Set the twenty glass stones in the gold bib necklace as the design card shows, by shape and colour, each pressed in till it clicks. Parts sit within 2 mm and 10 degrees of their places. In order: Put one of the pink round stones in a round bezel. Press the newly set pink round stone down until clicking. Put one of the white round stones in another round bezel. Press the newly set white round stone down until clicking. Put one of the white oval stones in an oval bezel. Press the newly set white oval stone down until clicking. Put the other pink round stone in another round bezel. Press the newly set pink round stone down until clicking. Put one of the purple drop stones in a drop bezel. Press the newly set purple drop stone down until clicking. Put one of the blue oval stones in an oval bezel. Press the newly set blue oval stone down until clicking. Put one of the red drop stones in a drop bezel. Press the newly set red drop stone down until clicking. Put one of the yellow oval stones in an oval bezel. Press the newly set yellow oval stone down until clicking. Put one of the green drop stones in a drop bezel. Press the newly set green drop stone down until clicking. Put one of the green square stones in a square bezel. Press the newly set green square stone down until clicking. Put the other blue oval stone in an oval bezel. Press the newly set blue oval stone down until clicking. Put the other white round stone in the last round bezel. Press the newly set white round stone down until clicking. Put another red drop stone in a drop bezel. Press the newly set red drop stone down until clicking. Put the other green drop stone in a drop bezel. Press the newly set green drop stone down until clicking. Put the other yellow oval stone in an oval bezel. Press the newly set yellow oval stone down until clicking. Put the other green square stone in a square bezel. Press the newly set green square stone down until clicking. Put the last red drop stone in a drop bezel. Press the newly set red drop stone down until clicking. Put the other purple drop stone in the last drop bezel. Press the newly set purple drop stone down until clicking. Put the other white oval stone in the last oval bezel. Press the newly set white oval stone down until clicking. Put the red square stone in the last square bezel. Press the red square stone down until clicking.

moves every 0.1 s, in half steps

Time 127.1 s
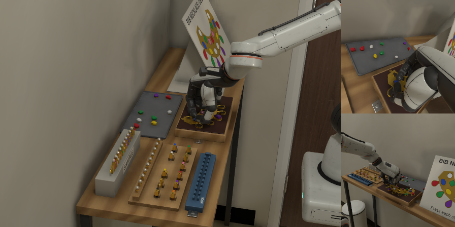C528 R528703626484598493459500591000t525551655i526578657m509562596r486559585l470558577e653610623

hold
R502502499
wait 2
Rt500501499i500499499
Rt500501500i500499500
Rt500499500i500501500
Rt500498500i500502500
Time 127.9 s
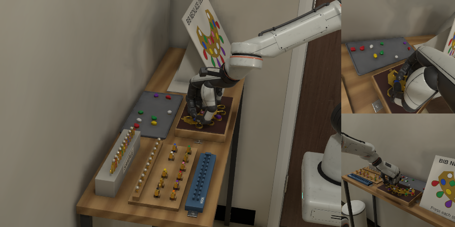C528 R529703626484598493459500591000t525551655i526579657m509562596r486559585l470558577e653610623

Rt500497500i500503500
Rt500496500i499503500
Rt500496500i499507500m500500503r500499502l500499502
Rt500498500i499505500r500498504
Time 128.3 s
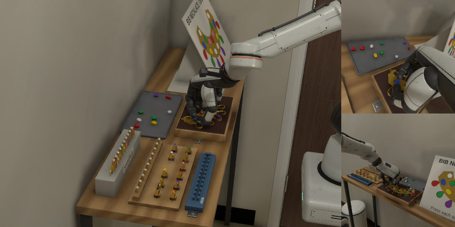C528 R529703625484598493459500591006t525546654i525585657m509562598r486559586l470557578e653610623

Rm500500503r500498507l499500504
Rm500500503l500500504
R501496502t500501500m500500503l500500502
R501488502m500500503r499500502l500500502
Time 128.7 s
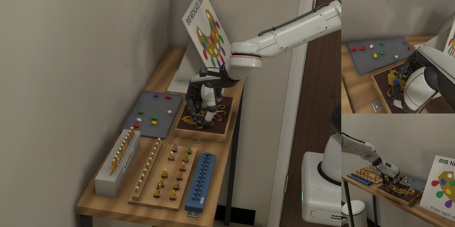C528 R529703626484598493459500591006t524546655i525587657m509562601r486557592l469557582e653610623

R499484503504500499500m499500503l500499502
R495484509514502492500m499500503r500500501
R492490512521502487500m500500503l501499501
R490498513524502486500m500500502l501499501
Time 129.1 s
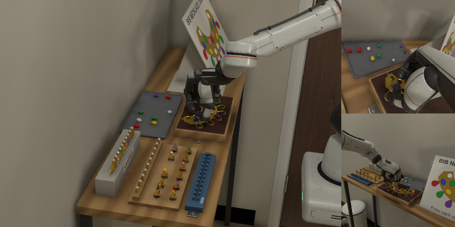C528 R528700628491599504459493591006t525547655i525587657m509561605r486557594l469556584e649609622

R491504510521500487500
R496510506512500493500
R500514504
R503518501500500500500
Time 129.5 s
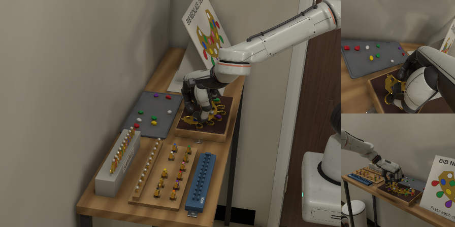C528 R527701629495599511459488590004t524548653i525587657m509561605r486557594l470555584e643609620

R503522503
R501522504t500498503
R501522504t500497504
Rt500496505
Rt500495506
Rt500494507
Rt500493507
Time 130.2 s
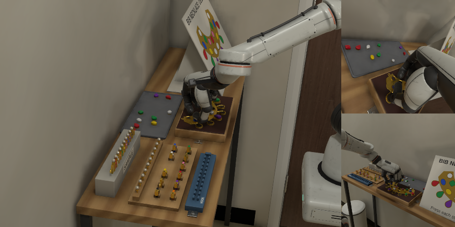C528 R527702629495599510459488590002t524550651i525587657m509561605r486557594l470555584e643609620

R502516506t501492508
R502504506t501491508
R496490510497502497500
R482478525486506493500t500491506
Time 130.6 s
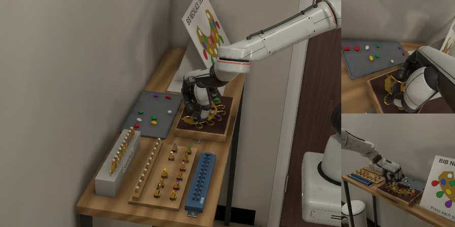C528 R526700630496600509459490591007t525545657i525587657m509561605r486557594l470555584e643610621

R466476544481510490500t500495503
R448484564489514494500t500503497
R437506573497518499500t500506495
R440536570501518502500
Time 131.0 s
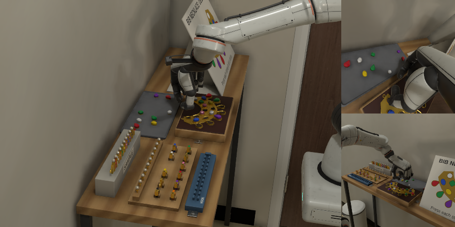C528 R516698642501600499469501595009t525544657i525587657m509561605r486557594l470555584e631611620

R453554555501514502500
R474550532
R492532512503502503500
R501514502
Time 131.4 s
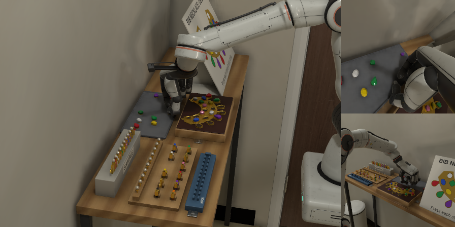C528 R509708650502600499475501597006t525546655i525587657m509561605r486557594l470555584e620613621

R502502499
hold
hold
R503504501t500503499i501495500
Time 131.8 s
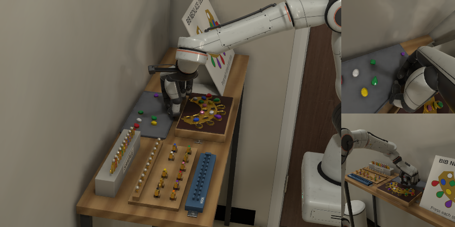C528 R509709650501600500475500597006t525546655i525587657m509561605r486557594l470555584e621613621

R501510502
Rt500503500i501494500
Rt499503500i500494500
Rt499503500i500495500
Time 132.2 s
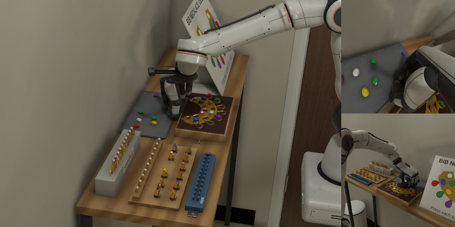C528 R509710650501600500475500597000t525550655i526581657m509561605r486557594l470555584e620614621

Rt500504500i501494500
R502500499t500500499i500498498
Rt501502498i501497497m500500496r500501497l501501497
Rr500500496l501501496
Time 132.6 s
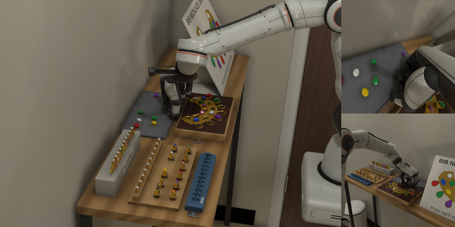C528 R509710650501600500475500597000t524550655i526578657m509561604r486557593l470555584e620614621

Rt501504499i501496499m500500495r500500496
R504492499i500496499m500500495r500500496l500501496
R516458481r500500496
R532420461m500500496r500501496l500501497
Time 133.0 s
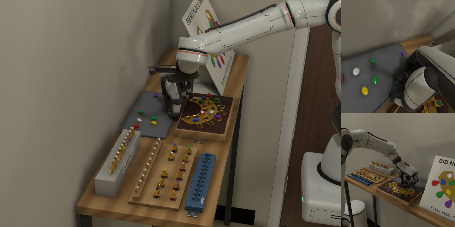C528 R510707648501600500475500597000t524550655i526578657m509562598r486557587l470557578e622613621

R549404439
R558422425m500501497r499502498l500501498
R553492433
R541556451
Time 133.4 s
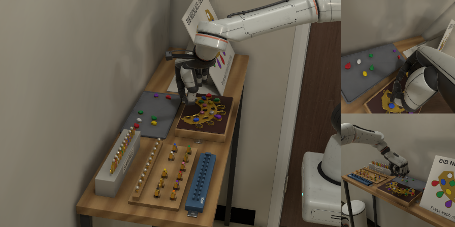C528 R521694634499600501475499597000t525550655i526578657m509562594r486559584l469558576e635610619

R522556474
hold
R503498501
Rt500503498i500497499m500500501l501499501
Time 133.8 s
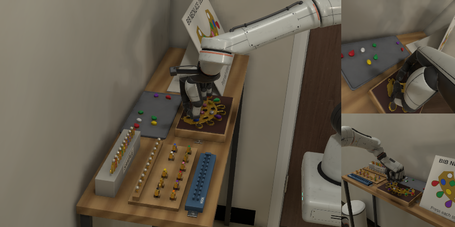C528 R524701630501600501475500597000t525550655i526578657m509563594r486559584l469558576e635610619

hold
R501502502t500504498m500500502r500500501
R498506501l500500501
R498506501
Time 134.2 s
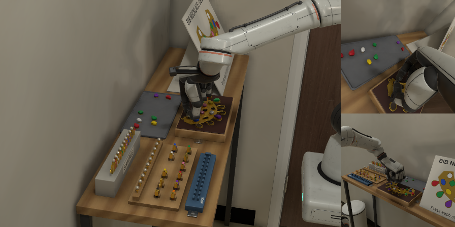C528 R523702630501600500475500597000t524550655i526578658m509562595r486559585l470557577e634610619

R501504502
R503504501
R503504501
hold
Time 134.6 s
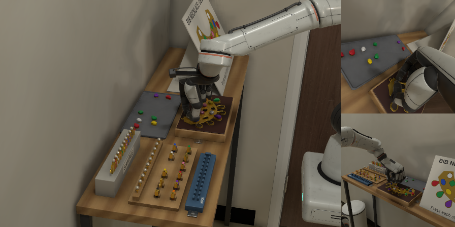C528 R523703630501600500475500597000t524551655i526578657m509562596r486559585l469557577e634610619

hold
Rt500501499i500498499
Rt500501500i500500501
Rt500499500i500501500
Rt500498500i500502500
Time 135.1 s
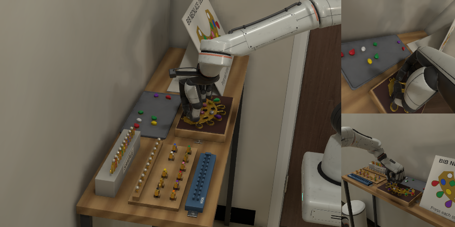C528 R523703630501600500475500597000t524550655i526579658m509562596r486559585l469557577e634610619

Rt500497500i500503500
Rt500496500i499503500
Rt500496500i499507500m500500503r500500503l500500502
Rt500499500i499506499m500498505l501498504
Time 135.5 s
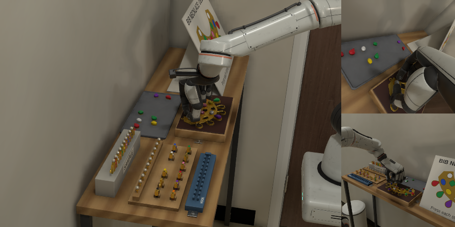C528 R523703630501600500475500597005t524546655i525583658m509563597r486559586l469557578e634610619

Ri500504499m500499507r500501504l501498505
Rm500499505r500500503
R501494502r500500503l500500503
R501488502m500501502
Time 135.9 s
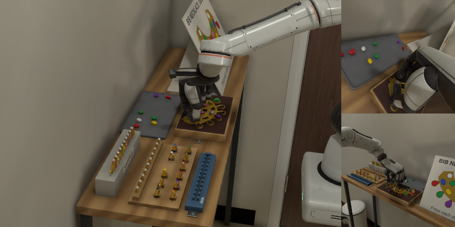C528 R523703630501600500475500597006t524546655i525587657m509561603r486559591l470555583e634610619

R500486504503500503500r500499502
R497488510510500504500m500501502l501500501
R497492514514500503500
R497498514514500503500r500499501
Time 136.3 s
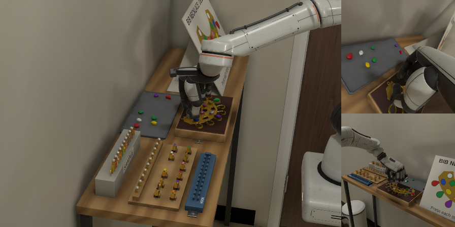C528 R523700633499600507475493597007t524546655i525587657m509562605r486558593l470555584e634610619

R498504512512500504500r500499501
R500510504
R501514502
R503518501
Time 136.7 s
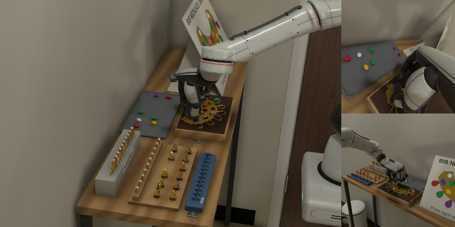C528 R522701634497599512475488596006t524547653i525587657m509562605r486557594l470555585e633610618

R503522503t501499502
R503524503
R501522504
Rt502497505
Rt502496506
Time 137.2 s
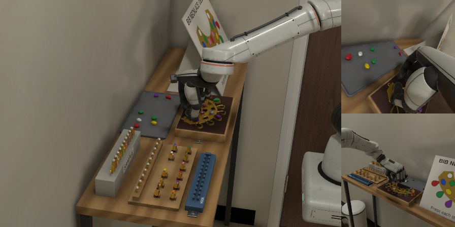C528 R522702633496599511475488596003t524550651i525587657m509562605r486557594l470555585e633610618

Rt502495506
R502522506t502494507
R502514506t502492507i499501500
R502500506t502491508
R491492504495500498500t502491507i500501500
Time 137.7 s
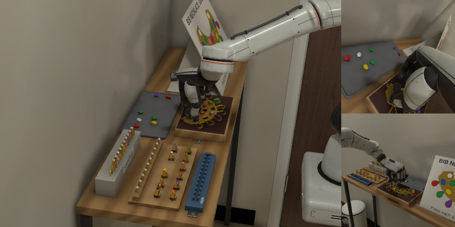C528 R522701634497599510475489596007t525546656i525588657m509562606r486557594l470555585e634611618

R473490498480500499500t501491505
R448490493478496505500
R419488485486494512500t500500499
R400498478490494519500t499505496
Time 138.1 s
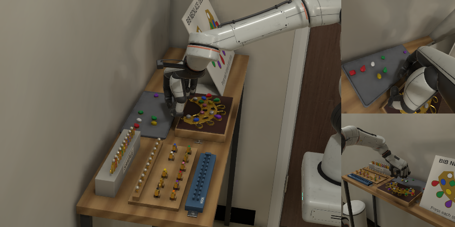C528 R508699631492600497472500596014t526540659i525588657m509562606r486557594l470555585e628612618

R396518477494492522500t499506496
R401532479494492524500t499504497
R417536482493494520500
R443532486493496516500
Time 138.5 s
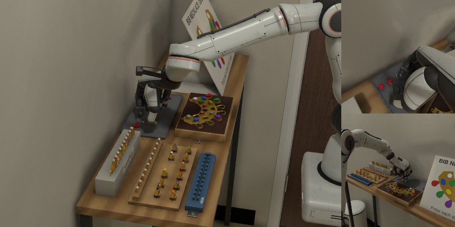C528 R486706626480598492468501595009t525545655i525588657m509562606r486557594l470555585e615616617

R472522494
R493510499499500507500
hold
R503500501
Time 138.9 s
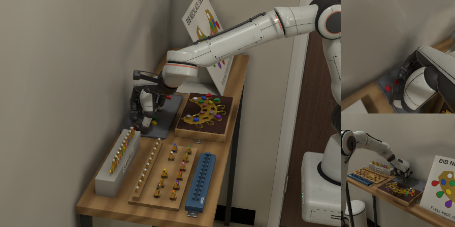C528 R484709626476597491467500595008t525545655i525588657m509562606r486557594l470555585e612617616

hold
hold
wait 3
R503496503
hold
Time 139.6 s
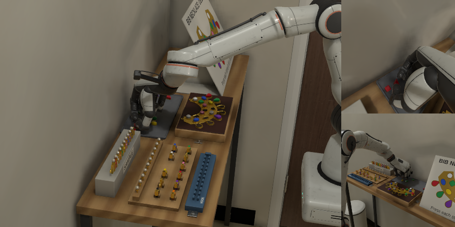C528 R484709626476597491467500595008t525545655i525588657m509562606r486557594l470555585e613616616

R503498501
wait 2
R498500501
R496504501
R499508503
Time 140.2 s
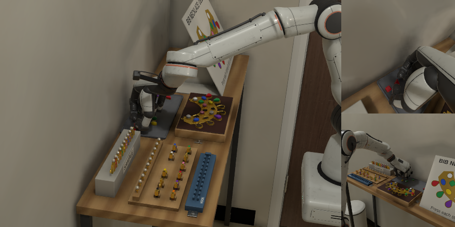C528 R483709626476597491467500595008t525545655i525588657m509562606r486557594l470555585e612617616

R501508502
R503504501
hold
hold
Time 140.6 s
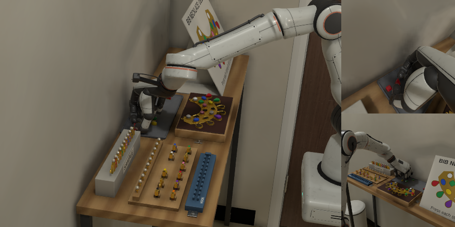C528 R483711626476597491467500595008t525545655i525588657m509562606r486557594l470555585e611617616

Rt500501500i500497500
Rt499504500i500495500
Ri500495500
Rt500499499i500499499
Rt501501498i501498498m500500498r500500499l500500499
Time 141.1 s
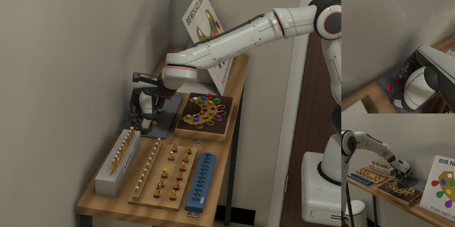C528 R483711626476597491467500595005t524547655i525585657m509562605r486557594l470555585e611617616

Rt501502498i501497498m500499495r500500496l501500496
hold
Rt500502500m500500495r500500496l501501496
Rt500502500i500498500m500500495r500500496l501501496
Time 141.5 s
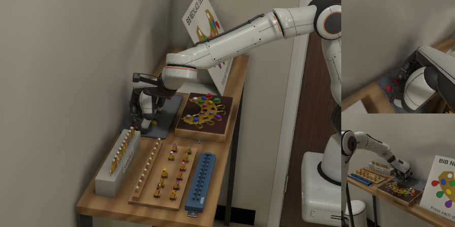C528 R483711626476597491467500595002t525548654i526583655m509561600r486557590l470556581e611617616

Rr500500496l500501497
Rt500502500m500501496r500501497l500501497
Ri500498500r500501498
Rt500502500r499502498
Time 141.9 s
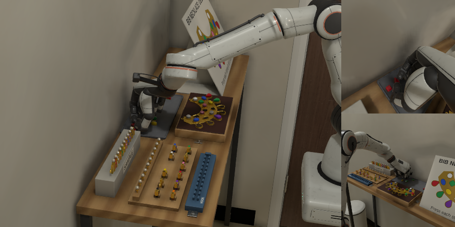C528 R483711626476597491467500595001t525550654i526582656m509563595r486557585l470557577e611617616

hold
Rt500503499i500498499
Rr500501499
Ri500497499
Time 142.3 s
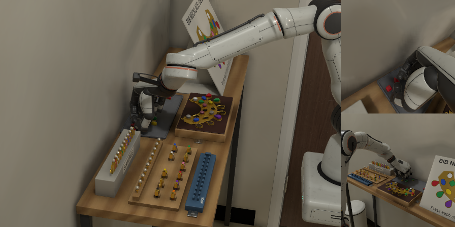C528 R483711626476597491467500595000t525550654i526581656m509563595r486559584l470557577e611617616

hold
hold
R504496500
R506492500500498500500
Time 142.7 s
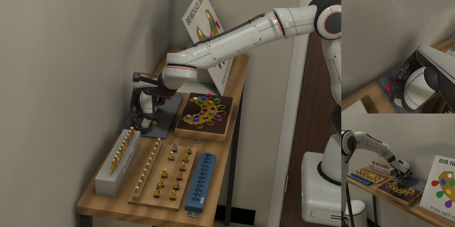C528 R484710626476597491467500595000t524550654i526580656m509563594r486559584l470557576e612617616

R512492493500488500500
R516494487500478500500
R522496480500470500500i500498500m500500501r500500501
R526498474500462500500
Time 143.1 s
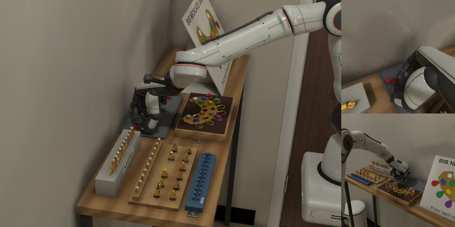C528 R487710622478597488450500587000t524551654i526581657m509563595r486559584l470557576e617615617

R523498478498466501500i500498499
R517498484498474501500t500503499i500497498
R510498494498486501500m500500499r500500499
R506500500
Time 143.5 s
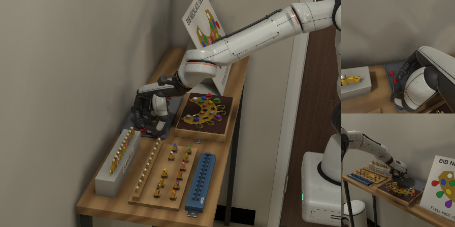C528 R490710619480597484437500577000t524551654i526580656m509562595r486559584l470557577e624613619

Rt501503500
Rt500502500i500498499m500500501r499500500
Rr499500501l500500501
Rm500500502
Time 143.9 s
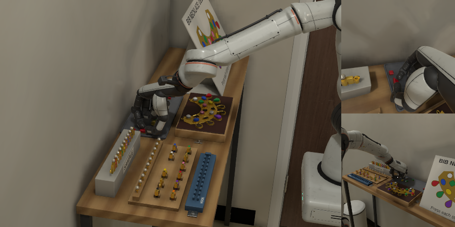C528 R490710619480597484437500577000t524551655i526580656m510562595r486559585l469557577e624612619

Rr500500501
Rt500501500i500499500m500500499r500500499l501500500
Rt500499500i500501500m500500499l501500499
Rt500498500i500502500
Rt500497500i500503500
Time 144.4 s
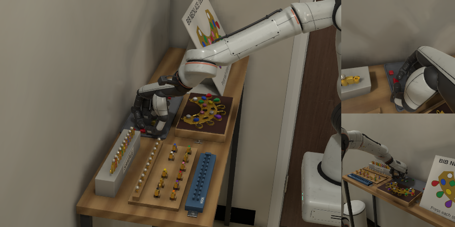C528 R490710619480597484437500577000t524550655i526581656m510562595r486559584l469557577e624612619

Rt500495500i499507500m500500503r500500503l500500502
Rr500499507l501498504
Rm499500508l501497504
Rm499500507r500499506l501498504
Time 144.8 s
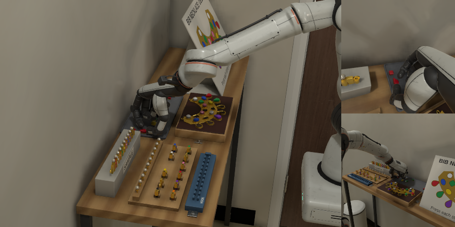C528 R490710619480597484437500577008t524545655i525588656m509562599r486557590l470555580e624612619

Rm499499505
R500498500502500499500m500500503l501500502
R499498498511504489500r500500501l501501502
R499498496517510478500r500500501l500501502
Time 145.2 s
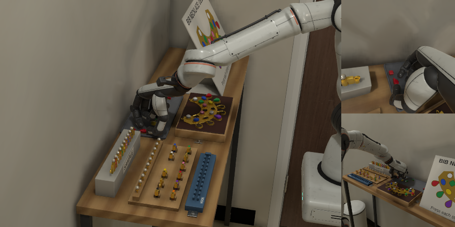C528 R490710619483598487438500578009t524545655i525589657m509561604r486557593l470555583e622613618

R497498493521512472500
R499498492520510475500
R500498496511506485500
R502498499504502494500
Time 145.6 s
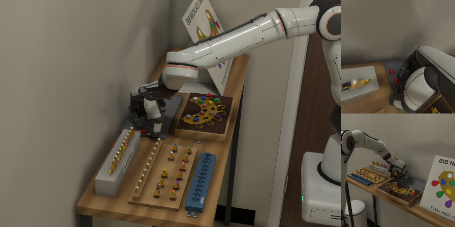C528 R491710618500600500444500583009t524545655i525589657m509562605r486557594l469555585e611617614

hold
hold
R499500503t500503500i500497500
R497502503t500505500i500495500
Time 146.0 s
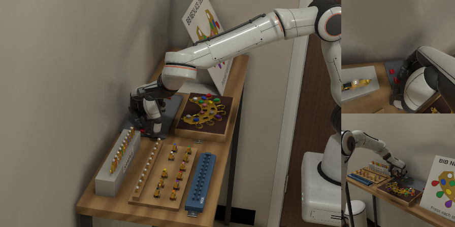C528 R490710618500600500444500583008t524545655i525588657m509562605r486557594l469555585e611617614

R499502503
Rt500503500i500495500
Rt500502500i500495500
Rt500502500i501495500
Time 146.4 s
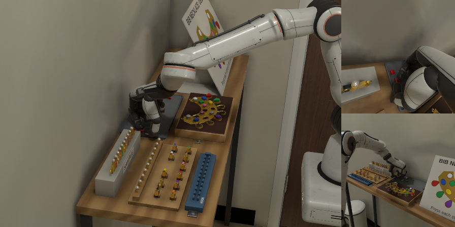C528 R490710618500600500444500583001t524550655i525583657m509562605r486557594l469555585e610618614

Rt500498500i500499500
Rt501501499i501498498m500500499r500500499l501500499
Rt501502498i501497497m500500496r500500496l501501496
Ri500496498m500500495
